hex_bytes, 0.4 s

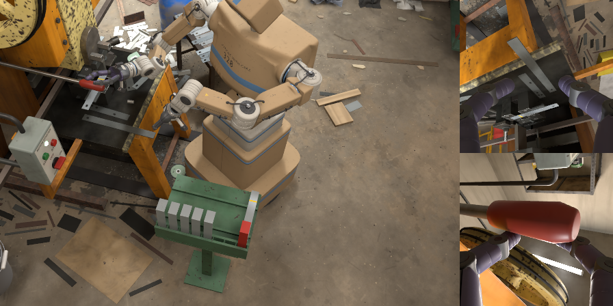R -444 1299 1187, -71 -30 -64, 71 -29 -65, 34, tips 0 -25 146, 0 26 147. L -201 1480 1134, -41 88 23, -63 -9 -77, 46, tips 0 32 146, 0 -31 146. Base. Camera 1655, 4 83 56, 100 -5 0

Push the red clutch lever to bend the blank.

9B176277B800800800B5F8007F37FB8008008008007FC7FC800800800A12800800800800800800800800800
